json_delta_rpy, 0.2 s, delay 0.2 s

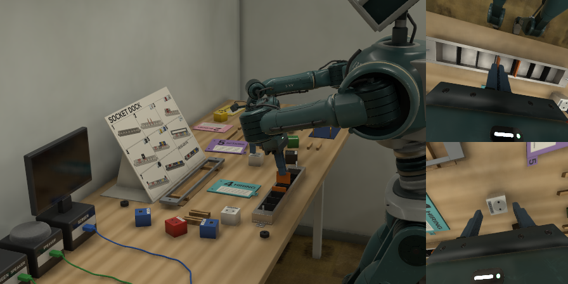R 515 -320 69, -1 -1 -100, 5 -100 1, 66. L 357 -105 76, -24 1 -97, 1 100 1, 3. Base. Camera -93 1558 757, 36 -88 -32, -93 -37 -2

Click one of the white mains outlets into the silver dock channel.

{"right": {"position": {"x": -0.1, "y": -0.1, "z": -10.1}}, "left": {"position": {"x": -0.9, "y": -0.3, "z": -1.1}, "rotation": {"roll": -0.7, "pitch": 0.2, "yaw": 0.0}, "grip": 0.00}}
